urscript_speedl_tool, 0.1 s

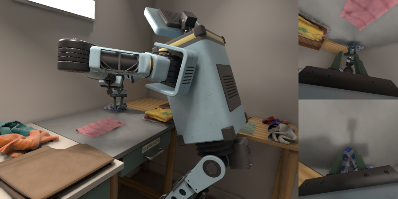R -200 330 1338, 1 100 -1, -91 1 -42, 36. L -180 178 1068, 9 65 76, -99 0 12, 35. Base. Camera 1192, 1 19 98, 100 -7 0

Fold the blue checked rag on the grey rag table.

speedl(in_tool([-0.004, -0.005, 0.059, -0.08, -0.02, -0.38]), a=5) # right
rq_move(172) # right
speedl(in_tool([0.000, 0.000, 0.000, 0.00, 0.00, 0.00]), a=5) # left
rq_move(174) # left
set_base([0.000, 0.000, 0.00])
